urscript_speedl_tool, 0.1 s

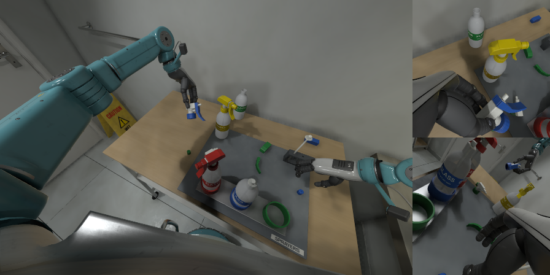R 348 453 180, -1 100 7, -81 -5 58, 44, tips 15 17 124, 21 76 125, 4 77 125. L -64 345 434, 11 67 -73, -46 -62 -64, 13, tips 16 -32 124, 22 -60 125, 4 -59 125. Base. Camera 1397, 0 78 62, 100 0 0

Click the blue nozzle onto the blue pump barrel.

speedl(in_tool([-0.005, -0.055, 0.109, 0.05, 0.17, -0.31]), a=5) # right
rq_move(138) # right
set_thumb([0.000, 0.000, 0.000]) # right
set_index([0.000, 0.000, 0.000]) # right
set_middle([0.000, 0.000, 0.000]) # right
speedl(in_tool([0.000, 0.000, 0.000, 0.00, 0.00, 0.00]), a=5) # left
rq_move(254) # left
set_thumb([0.000, 0.000, 0.000]) # left
set_index([0.000, 0.000, 0.000]) # left
set_middle([0.000, 0.000, 0.000]) # left
set_base([0.000, 0.000, 0.00])
